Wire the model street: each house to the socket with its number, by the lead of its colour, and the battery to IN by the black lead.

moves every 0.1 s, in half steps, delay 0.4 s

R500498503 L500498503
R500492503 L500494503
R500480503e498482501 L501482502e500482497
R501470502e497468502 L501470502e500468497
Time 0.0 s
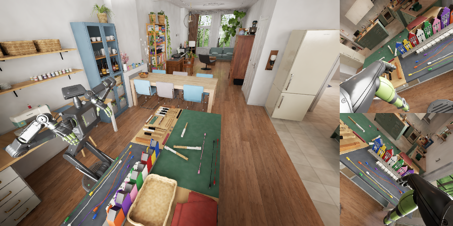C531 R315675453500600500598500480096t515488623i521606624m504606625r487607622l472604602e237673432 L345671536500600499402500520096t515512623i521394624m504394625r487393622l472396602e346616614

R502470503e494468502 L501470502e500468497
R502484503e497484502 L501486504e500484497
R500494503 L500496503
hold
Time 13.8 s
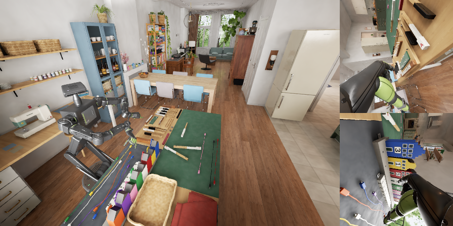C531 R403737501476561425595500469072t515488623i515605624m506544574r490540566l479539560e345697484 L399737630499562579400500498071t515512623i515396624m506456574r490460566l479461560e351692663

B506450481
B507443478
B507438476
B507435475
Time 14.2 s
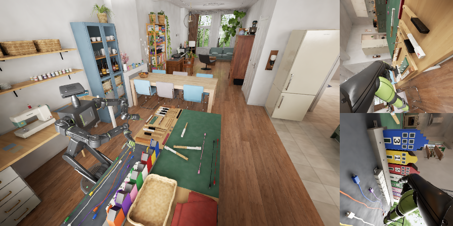C531 R401737487474561425594500467072t515488623i515605624m506544574r490540566l479539560e343697474 L400737617501562579400500501071t515512623i515396624m506456574r490460566l479461560e353692652

B508434475
B508433475
B507435475
B507438476
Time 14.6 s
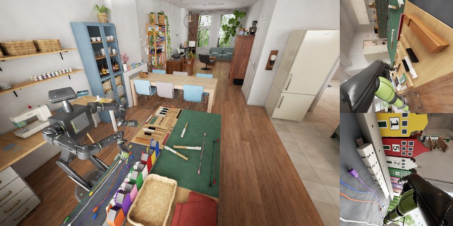C531 R393737453469561428592500461072t515488623i515605624m506544574r490540566l479539560e335697446 L401737582506562579400500508071t515512623i515396624m506456574r490460566l479461560e356692623

B507443478
B506449481
B505457483
B504467487
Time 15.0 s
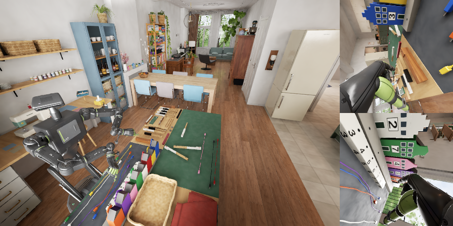C531 R381737415463562430589500454072t515488623i515605624m506544574r490540566l479539560e323697413 L400737544512561578401500515071t515512623i515396624m506456574r490460566l479461560e358692588

B503477491
B502487495
hold
hold
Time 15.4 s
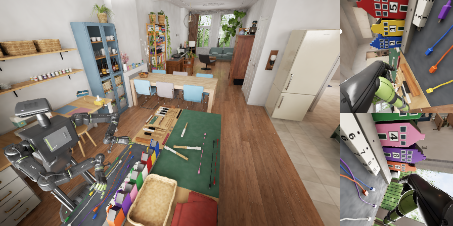C531 R371737388460562432586500449072t515488623i515605624m506544574r490540566l479539560e312697388 L396737515516561577402500521071t515512623i515396624m506456574r490460566l479461560e357692561

hold
hold
hold
hold
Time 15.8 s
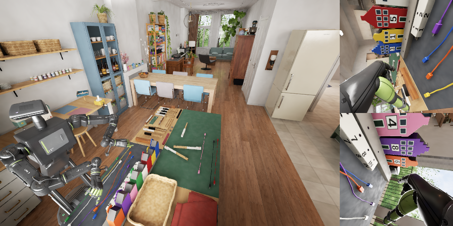C531 R368737383459562433585500448072t515488623i515605624m506544574r490540566l479539560e309697380 L396737509517561577402500522071t515512623i515396624m506456574r490460566l479461560e357692552

hold
hold
hold
hold
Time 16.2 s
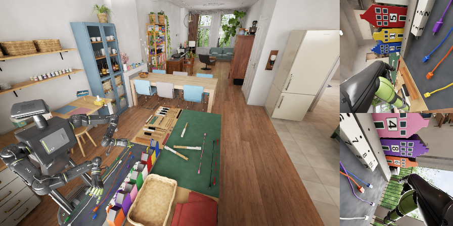C531 R369737383459561433585500448072t515488623i515605624m506544574r490540566l479539560e309697381 L396737510517562577402500522071t515512623i515396624m506456574r490460566l479461560e357692553

R498512497t500505502i500490502 L498512497t500495501i500505501
R496530495t500512502i500483502 L496528495t500488501i500512501
R495552497t500512501i500485501 L496550495t500486501i500511500
R496566498t500512500i500489500 L498566497t500487500i500507499
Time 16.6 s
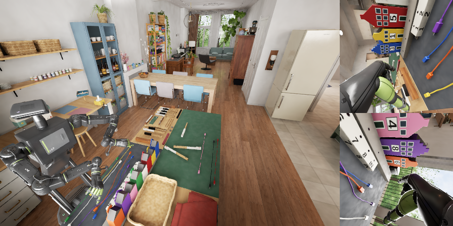C531 R369737383459561433585500448072t515488623i515605624m506544574r490540566l479539560e309697380 L396737510517562577402500522071t515512623i515396624m506456574r490460566l479461560e357692553

R499572498t500509500i500489500 L498572497t500488500i500509499
R497568500t500511500i500489500 L498566497t500487500i500512500
R497550500t500511500i500489500 L496550498t500488500i500512500
R496530498t500509500i500488500 L496530498t500489500i500512500
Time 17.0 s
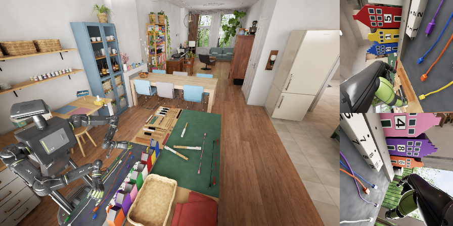C531 R368746382459561433585500448051t515500625i515588626m506544574r490540566l479539560e308700381 L396746509517561577402500522051t515499624i515409626m506456574r490460566l479461560e356695551

Rt500509500i500489500 L497510500t500491500i500512500
R497502500t500509500i500494500 L497500500t500492500i500510500
Rt500510500i500496500 Lt500492500i500505500
Rt500504499i500493499 Lt500497500i500503500
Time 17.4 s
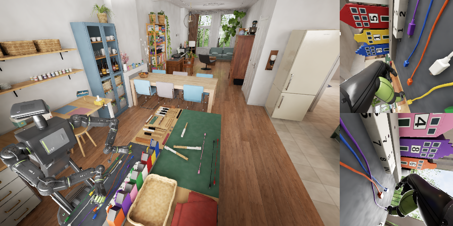C531 R368759382458561433585500448031t515513625i515575626m506544574r490540566l479539560e307707385 L396759509518561577402500522029t515484624i515423625m506456574r490460566l479461560e355702549

Rt501517495i503480494m500500498r500501498l500501498 Li500501500
Rt500506499i500495499m501500500r500500499l501500500 Lt501493498i501509498m500500499r500500499l500500499
Rt501514496i502491496m500500498r500500498l501500498 Lt500499500i500501500m500499500r499500500l501500500
Rt499495502i498512503m500500501r500500501l500500501 L497498500t500492498i500507498m500500499r500500499l500500499
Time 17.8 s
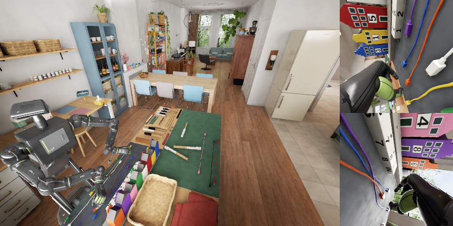C531 R368760382459561433585500448016t515524625i515566626m506544574r490540566l479539560e306708386 L395760509518561577403500522014t515474625i515433626m506457574r490460566l479461560e355702549

Rl500500501 Lt499502501i499496501m500500501r500500501l500500501e503496498
hold
hold
hold
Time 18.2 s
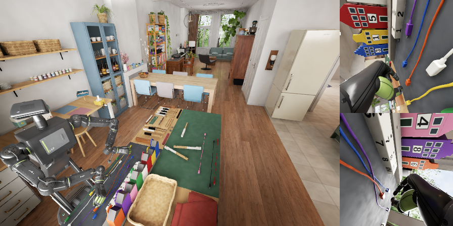C531 R368760382459562433585500448000t516537622i517553622m506544573r490540565l479539558e306708386 L396760509518561577403500522009t516471624i516438625m506456574r490460566l479461559e355702549

hold
Lr500500499
hold
hold
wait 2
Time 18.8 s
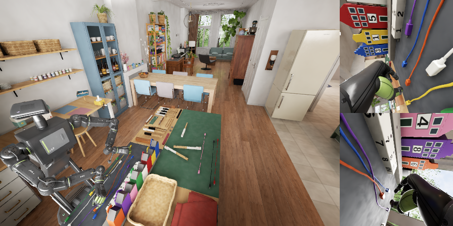C531 R368760382459562433585500448011t515528624i515565625m506544574r490540566l479539560e306708386 L396760509518561577403500522011t515472625i515435626m506456575r490460566l479461560e355702548

L495496497
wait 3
R495508497 L500504503
R492518493 L502512506
R490528490 L503520510500498500500
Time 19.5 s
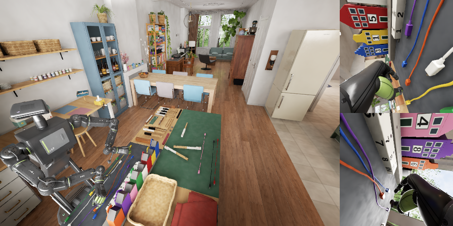C531 R368760382459562433585500448011t515528624i515565625m506544574r490540566l479539560e306708386 L395760509518561577403500522011t515472625i515435626m506456575r490460566l479461560e355702548

R490534490499498498500e494510502 L503526510
R491534495 L501528507500498500500
R495528497 L500524503
R497518500 L498518501
R497510500 L499510498
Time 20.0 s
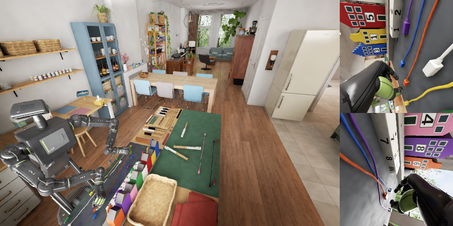C531 R367763381459562433585500448011t515528624i515565625m506544574r490540566l479539560e305710386 L396762510517561577402500522011t515472625i515435626m506456575r490460566l479461560e355703548

Ri500501500
Rt502500500
Lt502500500
hold
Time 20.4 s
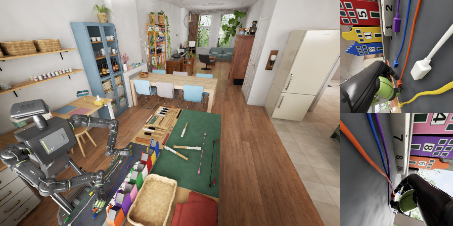C531 R367769381460561432586499448011t514528624i515565625m506544574r490540566l479539560e305712387 L396768511517561577402500521011t514472625i515435626m506456575r490460566l479461560e354705548

Rt503499501i500501500 Li500499500
Lt502499500
hold
Lt503499500
Rt503505500i501496500 Lt502494500i500504500
Rt502506500
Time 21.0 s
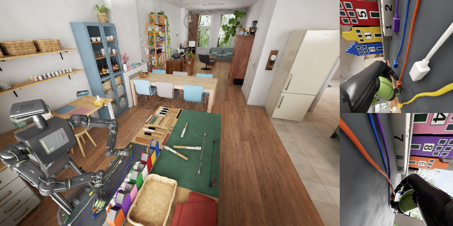C531 R367769381460561432586499448011t513528624i515565625m506544574r490540566l479539560e305712388 L396768511517561577402500521011t514472625i515435625m506456575r490460566l479461560e354705547

Ri501495500 Lt501494500i500505500
Rt502506500i501494500 Lt501494500i501506500
Ri501494500 Lt501494498i501507498m500500499l500500499
Rt502506498i501493498 Lt502484495i503518494m500500497r500499498l500500498
Rt503517495i503482494m500500498r500500498l500500498 Lt503478491i505525490r500500497l501500497
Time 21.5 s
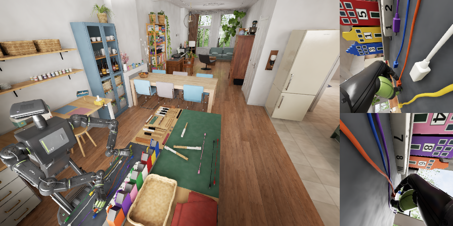C531 R367769381460561432586499448007t513532625i515564626m506544574r490540566l479539560e305712388 L397768511517561577402501521007t514469625i515437626m506456575r490460566l479461560e354705547

Rt503517494i504480493m500500497r500500497l501500497 Lt503476490i505528488m500500497r500500497
Rt503522492i505474490m500500497r500500497 L493504501i506528487m500500497r500500497l501499497
Rt503523490i505472488m500500497r500500497l501501497 Lm500500497r500500497
Rt503522491i505473489m500500497r500500497 Lt503477490m500500497r500500497l501499498
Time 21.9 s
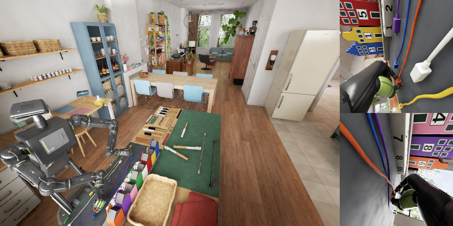C531 R367769381460561432586498448001t514537624i515562626m506544574r490540566l479539559e305712388 L397768511517561577402501521000t515462624i515439626m506456573r490460565l478461559e354705547

Rt503519492i505476490m500500497r500500497l500500498 Lm500500497r500500497l500500498
Rt503516494i504478492m500500497r500500497l500500498
Rt502515494i500480492m500500497l500500498 Li505528488m500500497r500499497l500500498
Rt504514495i497481493m500500497r500501497l500501498
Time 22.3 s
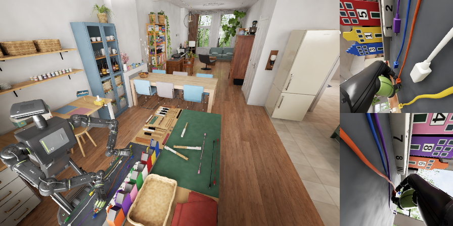C531 R367769380460561432586498448000t514540624i515562626m506544570r490540562l479540556e305712388 L397768511517561577402501521000t515461623i515440626m506456569r490460561l479460555e354705547

Rt504513495m500500497l500501498 Lm500500497l500499498
Ri503481494 Lt503477490i505526488m500500497r499499499
R497504502t502513496i502482494m500501498r500501499l500501499 L496500498t502480492i504524490m500499498l500499499
R497494505t502512496i502483494 L493490495t502482493i504522491r500498499l500499499
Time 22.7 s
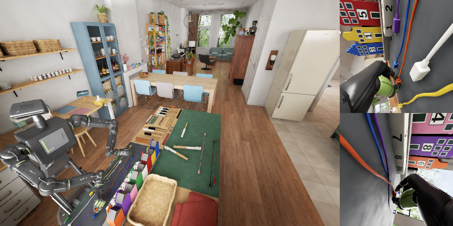C531 R367769381460561432586498449000t513539624i515561626m507544566r490540559l479540553e305712388 L397768511517561577402501521000t515462624i516440626m507456566r490459558l479460553e354705547

R500478510504500502500t502510497i503485495r499501499 L493474488498500501500
R504456512503502498500t502509497i502487496r499501499 L493454478496500501500t502486495i503518493
R507446509508504491500t501505499i501491498m500500501r500501500 L487446467488498501500t501492497i501512496
R508446504513506484500t501504499i501493498m500499502r500500502l501499502 L481448456480496501500t501494498i501510497e513484490
